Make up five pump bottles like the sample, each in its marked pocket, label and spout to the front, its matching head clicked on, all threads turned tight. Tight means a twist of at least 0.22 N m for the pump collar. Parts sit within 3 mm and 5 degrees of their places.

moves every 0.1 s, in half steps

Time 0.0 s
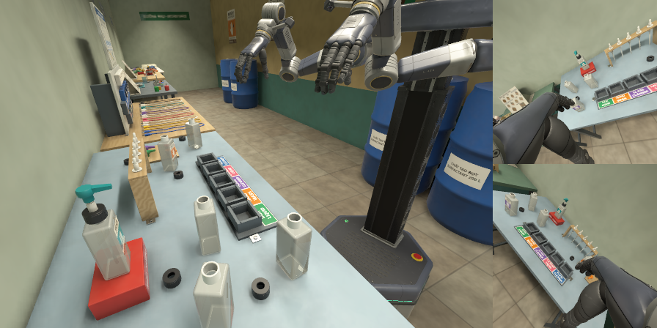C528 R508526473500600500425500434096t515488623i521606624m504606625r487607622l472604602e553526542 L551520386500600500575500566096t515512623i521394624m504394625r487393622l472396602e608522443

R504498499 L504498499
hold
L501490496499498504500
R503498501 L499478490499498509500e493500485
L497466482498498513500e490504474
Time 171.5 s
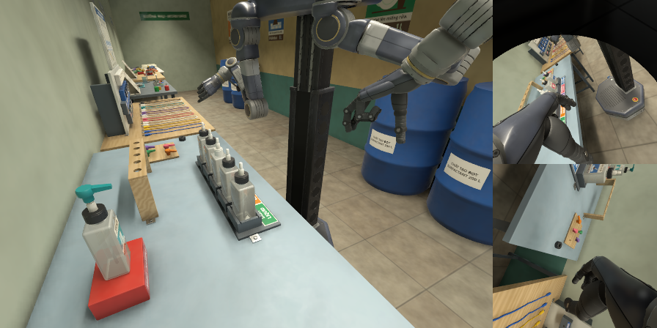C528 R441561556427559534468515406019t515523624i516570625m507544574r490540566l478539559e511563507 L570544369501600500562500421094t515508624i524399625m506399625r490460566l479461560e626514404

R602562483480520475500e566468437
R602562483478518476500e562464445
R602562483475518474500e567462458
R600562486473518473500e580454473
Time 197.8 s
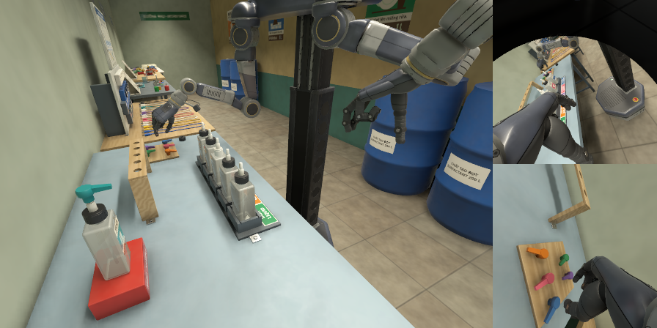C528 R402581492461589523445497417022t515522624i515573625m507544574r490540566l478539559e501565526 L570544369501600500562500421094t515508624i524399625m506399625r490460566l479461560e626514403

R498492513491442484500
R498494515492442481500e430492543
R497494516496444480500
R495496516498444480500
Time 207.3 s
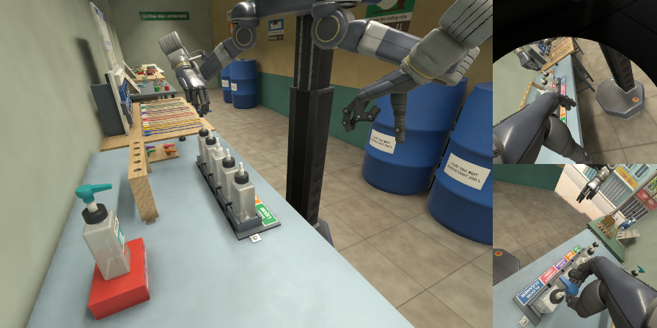C528 R459547446500600500563500422017t515531624i523563625m506563625r490542556l478542551e439533531 L570544369501600500562500421094t515508624i524399625m506399625r490460566l479461560e626514404

R501506504499504498500
R503512503500506500500
R503516503500504500500
R501516504
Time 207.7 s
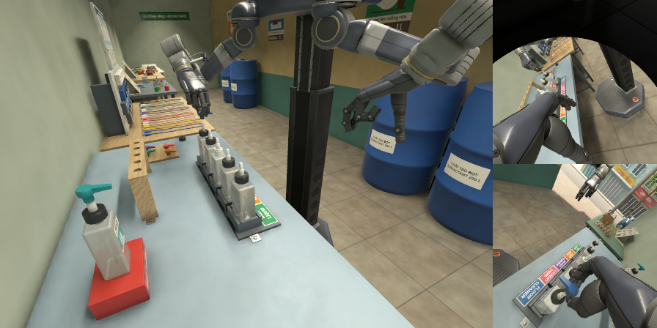C528 R459549446500600500561500421017t515531624i523563625m506563625r490542556l478542551e440535532 L570544369501600500562500421094t515508624i524399625m506399625r490460566l479461560e626514404

R499516504
R501514502
R501512502t501520493i499488496r500501500
R501508502
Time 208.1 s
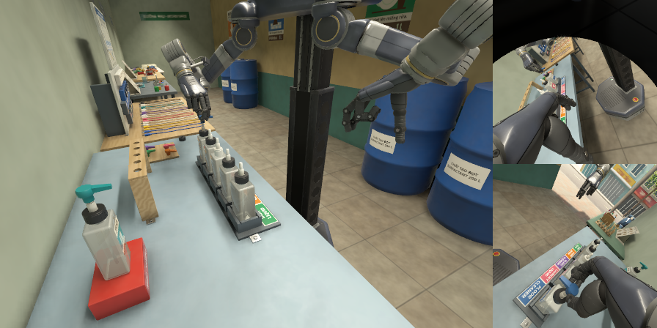C528 R459552446500600500561500421017t515531624i523563625m506563625r490542556l478542551e442537533 L570544369501600500562500421094t515508624i524399625m506399625r490460566l479461560e626514403

hold
hold
R501504504
R501506504
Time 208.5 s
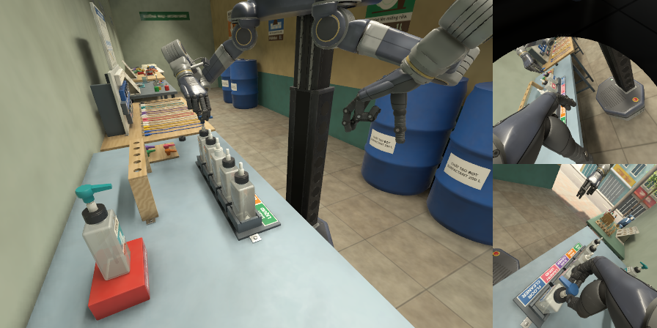C528 R459553446500600500561500421017t515531624i525562625m506563625r490543556l478542551e442537533 L570544369501600500562500421094t515508624i524399625m506399625r490460566l479461560e626514403

R501512502
R501516502
R501518504
R501518504
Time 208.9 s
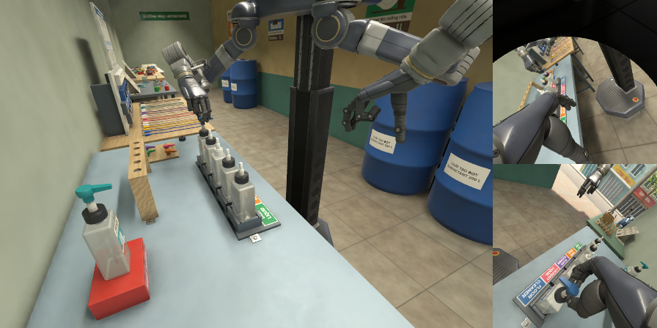C528 R459554446500600500561500420017t514531624i524561625m506563624r490543556l478542551e443538534 L570544369500600500562500421094t515508624i524399625m506399625r490460566l479461560e626514403

R499518503
R499512503t502516496i498492498m500493498
R501502504t501505499i499497500m500498500
R501494504t500499500i500501500m500501500e492490500
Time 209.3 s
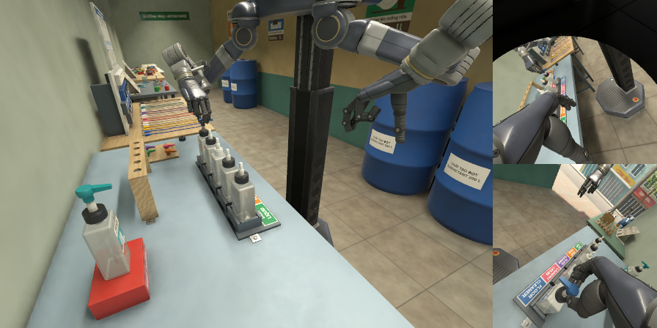C528 R459555446500600500561499420017t514530624i524561625m506563625r490543556l478542551e443539534 L570544369500600500562500421094t515508624i524399625m506399625r490460566l479461560e626514403

R501488502t500498500i500502500m500502500
R501482502t500497499i500503499m500503499
R501478504t500497500i500504500m500504500
R501476504t501492500i500510500m500508500r500499502l501498502
